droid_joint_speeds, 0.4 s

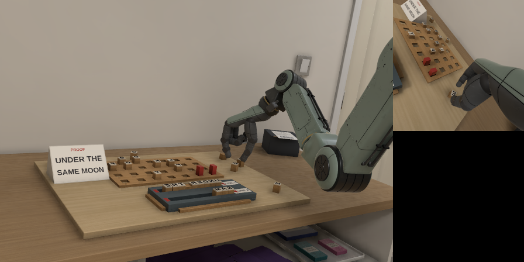R joints 25 23 98 27 -94 -39, 646 -150 69, 0 1 -100, 92 38 0, 16, tips 19 32 148, 20 81 150, 8 53 90, -13 48 79. Torso joints 661. Camera -211 729 398, 75 -62 -22, -61 -78 12

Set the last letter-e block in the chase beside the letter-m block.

[0.01, 0.02, -0.05, 0.01, 0.01, -0.04, 0.86, 0.000, 0.000, 0.000, 0.000, 0.000, 0.000, 0.000, 0.000, 0.000, 0.000, 0.000, 0.000, 0.000]
